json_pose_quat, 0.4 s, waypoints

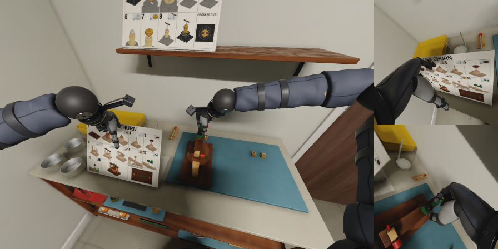R 555 -145 276, 2 0 -100, 99 16 2, 16, tips 15 25 124, 15 69 125, 6 43 74, -10 40 66, -21 40 59. L 521 201 316, 0 0 -100, -96 -26 0, 96, tips 15 13 123, 24 -106 124, 6 -106 125, -10 -40 66, -21 -39 59. Base. Camera 135 -13 649, 77 -12 -63, -15 -99 0
{"right": {"position": [0.555, -0.145, 0.276], "rotation": [0.008, 0.648, 0.761, 0.009], "gripper": 0.016, "thumb": [0.015, 0.025, 0.124], "index": [0.015, 0.069, 0.125], "middle": [0.006, 0.043, 0.074], "ring": [-0.010, 0.040, 0.066], "little": [-0.021, 0.040, 0.059]}, "left": {"position": [0.521, 0.201, 0.316], "rotation": [0.002, 0.795, -0.606, 0.001], "gripper": 0.096, "thumb": [0.015, 0.013, 0.123], "index": [0.024, -0.106, 0.124], "middle": [0.006, -0.106, 0.125], "ring": [-0.010, -0.040, 0.066], "little": [-0.021, -0.039, 0.059]}, "base": [0.000, 0.000, 0.000]}

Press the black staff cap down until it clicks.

{"right": {"position": [0.550, -0.146, 0.285], "rotation": [0.064, 0.645, 0.758, 0.069], "middle": [0.006, 0.044, 0.073], "little": [-0.021, 0.039, 0.060]}, "left": {"position": [0.521, 0.200, 0.316], "index": [0.024, -0.105, 0.124], "ring": [-0.010, -0.040, 0.067]}}
